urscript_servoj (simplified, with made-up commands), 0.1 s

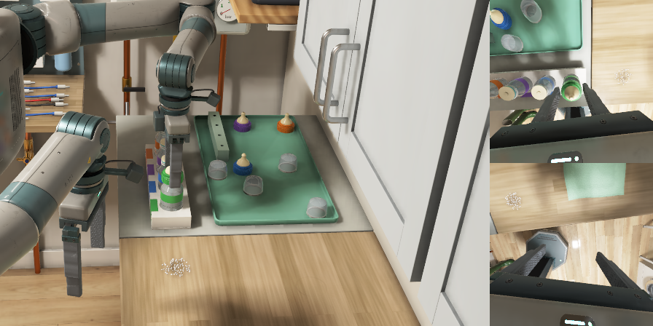R joints 93 63 -80 144 101 -96 82, 375 -282 183, 0 0 -100, 0 -100 0, 128. L joints 90 40 -91 132 -91 89 -67, 443 155 118, 0 0 -100, 35 -94 0, 57. Torso joints 771. Base. Camera 715 -1343 1052, -6 86 -51, 99 12 8
right: servoj([1.6162, 1.1035, -1.3998, 2.5190, 1.7544, -1.6759, 1.4278])
right: rq_move(0)
left: servoj([1.5674, 0.7048, -1.5921, 2.3102, -1.5927, 1.5578, -1.1773])
left: rq_move(141)
set_torso([0.771])
set_base([0.000, 0.000, 0.0000])

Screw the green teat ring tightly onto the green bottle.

left: servoj([1.5603, 0.7057, -1.5822, 2.3099, -1.5900, 1.5655, -0.4807])
set_base([0.000, 0.000, -0.0004])
